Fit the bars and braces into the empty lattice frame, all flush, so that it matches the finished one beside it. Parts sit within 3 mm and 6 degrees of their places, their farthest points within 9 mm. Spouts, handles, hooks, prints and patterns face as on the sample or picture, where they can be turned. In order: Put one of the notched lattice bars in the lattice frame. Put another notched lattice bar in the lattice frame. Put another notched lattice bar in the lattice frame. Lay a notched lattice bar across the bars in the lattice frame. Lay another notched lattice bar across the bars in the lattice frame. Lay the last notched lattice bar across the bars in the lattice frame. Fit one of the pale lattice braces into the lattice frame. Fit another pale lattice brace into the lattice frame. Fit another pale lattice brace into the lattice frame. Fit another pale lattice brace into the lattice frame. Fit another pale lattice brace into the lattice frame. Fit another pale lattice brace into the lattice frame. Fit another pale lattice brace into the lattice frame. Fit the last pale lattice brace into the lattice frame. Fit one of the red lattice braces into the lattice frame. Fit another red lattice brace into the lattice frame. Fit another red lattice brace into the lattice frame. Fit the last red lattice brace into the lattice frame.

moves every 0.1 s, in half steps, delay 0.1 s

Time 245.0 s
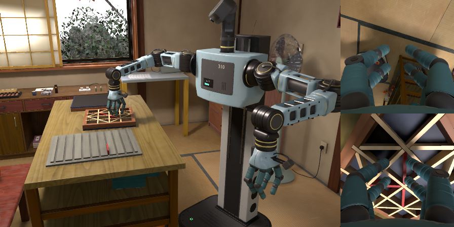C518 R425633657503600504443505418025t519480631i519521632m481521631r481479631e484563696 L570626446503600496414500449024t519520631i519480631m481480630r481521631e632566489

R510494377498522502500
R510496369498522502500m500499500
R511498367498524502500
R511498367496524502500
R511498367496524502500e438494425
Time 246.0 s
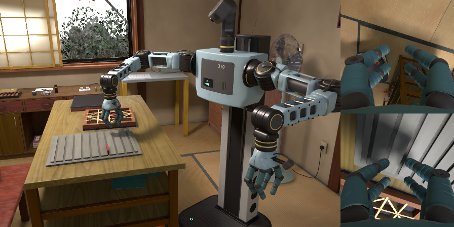C518 R428633603502600502419503442024t519480631i519520631m481520631r481479631e461561666 L570626446503600496414500449024t519520631i519480631m481480630r481521631e632565489

R511498367496524502500
R511500367496522502500
R512502369498522502500e482500379
R510504373498524502500
R510506381498524502500
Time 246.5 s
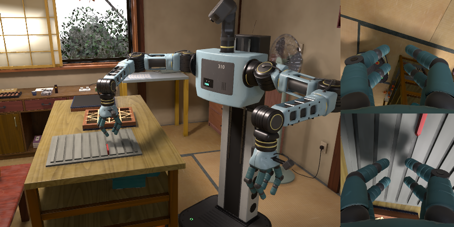C518 R430633575501600501410502457024t519480631i519520631m481520631r481479631e456561642 L570626446503600496414500449024t519520631i519480631m481480630r481521631e632565489

R509508397496524502500
R508512418496522502500
R503514446498518502500
R503514470498512502500
R501510486
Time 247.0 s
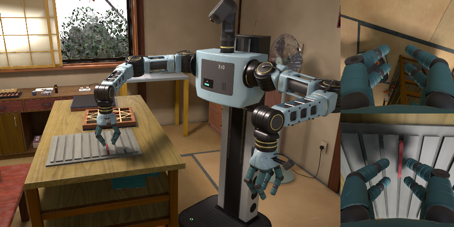C518 R432635556501600501404501471024t519480631i519520631m481520631r481479631e457564626 L570626445503600496414500449024t519520631i519480631m481480630r481521631e632565489

hold
hold
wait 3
R498500504
R498500506
hold
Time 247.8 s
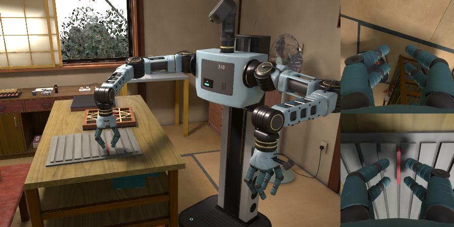C518 R432636555500600500404500473024t519480631i519520631m481520631r481479631e458564626 L570626446503600496414500449024t519520631i519480631m481480630r481521631e632565489

hold
hold
R500516504500502500500t500504500i500495500m500494500r500505500
R500532504
R500532504t500504500i500495500m500494499
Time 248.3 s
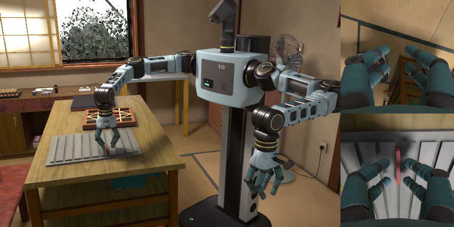C518 R432639556500600500404500474018t519483631i519517631m481516631r481482631e458565626 L570626446503600496414500449024t519520631i519480631m481480630r481521631e632565489

R500518502500500502500t500504500i500495500m500494499r500505500
Rt500504500i500495500m500494500r500505500
Rt500504500i500495500
Rt500504500i500495500m500496500r500505500
Rt500504500i500495500m500495500r500505500
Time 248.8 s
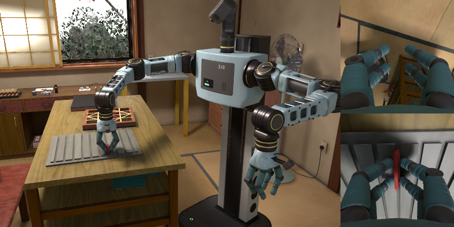C518 R432641556499600500404499474006t519488631i519510631m481510631r481488631e458566625 L570626446503600496414500449024t519520631i519480631m481480630r481521631e632565489

Rt500505500i500495500m500499500r500505500
R500498502t500505498i500491496m500490496r500509496
R500488502t500516491i500474484m500473484r500526485
R500474504t500526482i500461468m500460467r500538470
R499454514500502500500t500528480i500459464m500458462r500540465
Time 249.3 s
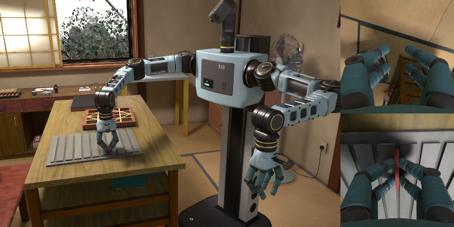C518 R431639556499600500404500474000t519492630i519508631m481508631r481492630e458566626 L570626445503600496414500449024t519520631i519480631m481480630r481521631e632565489

R495440528500504500500t500527482m500458463r500540466e493468530
R487442559498512500500e489468557
R478452587498520498500e490472583
R472468614498526498500e493482604 Le496498496
R468478630498530498500e502488612
